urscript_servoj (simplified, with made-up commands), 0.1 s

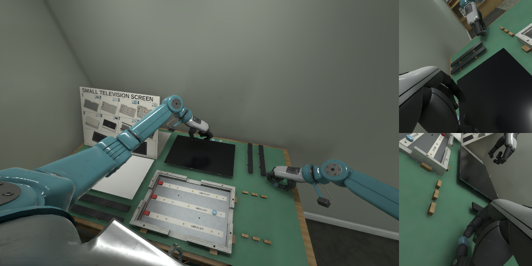R joints 72 33 -95 69 114 -39 -61, 523 -127 23, 2 5 -100, 22 97 5, 6, tips 18 31 106, 18 60 108, 6 43 74. L joints 47 31 -28 72 74 -76 -54, 555 231 95, 2 -5 -100, -42 91 -6, 11, tips 18 -28 106, 18 -66 108, 6 -43 74. Torso joints 357. Base. Head 25 44. Camera 126 35 597, 65 31 -69, 43 -90 0
right: servoj([1.2519, 0.5774, -1.6547, 1.2079, 1.9954, -0.6888, -1.0662])
right: rq_move(240)
right: set_thumb([0.018, 0.031, 0.106])
right: set_index([0.018, 0.060, 0.108])
right: set_middle([0.006, 0.043, 0.074])
left: servoj([0.8137, 0.5457, -0.4900, 1.2521, 1.2861, -1.3213, -0.9340])
left: rq_move(225)
left: set_thumb([0.018, -0.028, 0.106])
left: set_index([0.018, -0.066, 0.108])
left: set_middle([0.006, -0.043, 0.074])
set_torso([0.357])
set_base([0.000, 0.000, 0.0000])
set_head([0.4444, 0.7634])

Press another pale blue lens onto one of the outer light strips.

right: servoj([1.3605, 0.6034, -1.7638, 1.3897, 1.9219, -0.6080, -0.8501])
right: rq_move(246)
right: set_thumb([0.018, 0.032, 0.105])
right: set_index([0.018, 0.059, 0.107])
right: set_middle([0.007, 0.043, 0.071])
left: servoj([0.8134, 0.5450, -0.4902, 1.2488, 1.2863, -1.3201, -0.9367])
left: set_thumb([0.017, -0.028, 0.106])
left: set_index([0.017, -0.065, 0.108])
set_base([0.000, 0.000, 0.0001])
